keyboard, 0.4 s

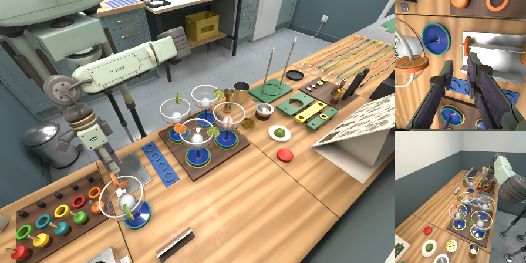R -276 473 295, 20 94 -26, -57 33 75, 21. Base. Camera 605, -3 74 67, 100 5 0

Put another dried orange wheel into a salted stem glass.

> a5 f26 s4
